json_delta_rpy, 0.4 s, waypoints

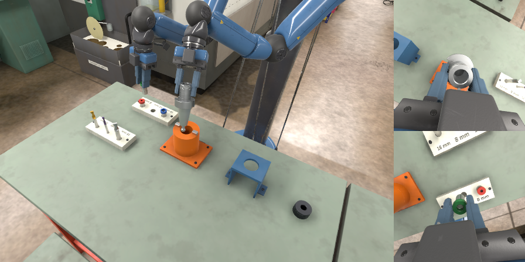R 587 -278 184, 17 -2 -99, -14 -99 0, 26. L 628 -44 270, 59 24 -77, 39 -92 1, 38. Base. Camera 1095 318 694, -59 -40 -71, -59 81 3

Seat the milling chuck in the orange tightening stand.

{"right": {"position": {"x": -1.5, "y": 0.3, "z": 1.3}, "rotation": {"roll": 0.0, "pitch": -0.1, "yaw": 0.0}, "grip": 0.24}, "left": {"position": {"x": -5.4, "y": -1.9, "z": -7.4}, "rotation": {"roll": -7.0, "pitch": 13.2, "yaw": -0.4}, "grip": 0.30}, "base": {"forward": -0.1, "left": 0.0, "turn_left": 0.0}}
